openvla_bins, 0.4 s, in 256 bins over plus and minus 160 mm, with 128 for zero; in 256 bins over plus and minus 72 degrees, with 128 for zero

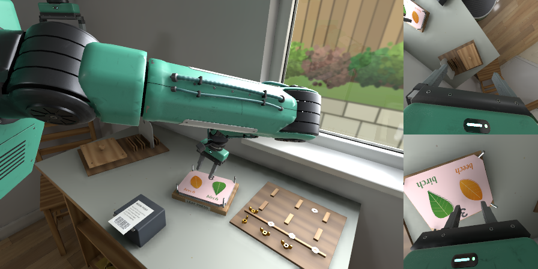R 13 145 906, -29 83 47, -80 -48 35, 49. L -471 -321 794, -2 90 44, -100 -1 -2, 110. Base. Camera 614, 1 -90 -45

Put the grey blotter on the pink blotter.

68 94 167 124 146 184 88 128 128 128 128 128 128 255 128 128 128
